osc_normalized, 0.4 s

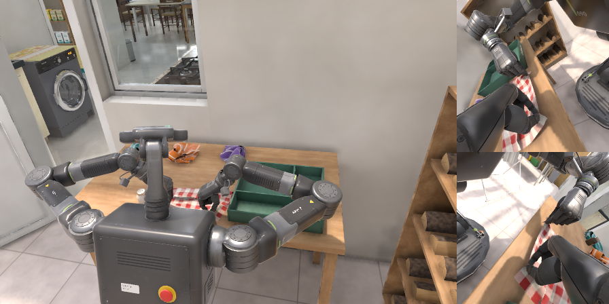R 385 -52 795, 0 -1 -100, -4 100 -1, 0, tips 16 42 123, 17 55 124, 6 45 63, -10 43 56, -22 42 51. L 380 123 812, 0 0 -100, -7 100 0, 0, tips 16 -39 123, 17 -53 124, 7 -45 63, -10 -43 56, -22 -42 51. Base. Camera -451 -347 1605, 82 21 -53, 20 -98 -6

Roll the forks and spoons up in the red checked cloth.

[0.057, 0.005, 0.110, 0.000, 0.000, 0.000, 1.00, 0.001, 0.006, -0.004, 0.000, 0.000, 0.000, 0.000, 0.000, 0.000, 0.000, 0.000, 0.000, 0.000, 0.000, 0.000, 0.079, -0.006, 0.108, 0.000, 0.000, 0.000, 1.00, 0.000, 0.000, 0.000, 0.000, 0.000, 0.000, 0.000, 0.000, 0.000, 0.000, 0.000, 0.000, 0.000, 0.000, 0.000, 0.000, 0.000, 0.000]
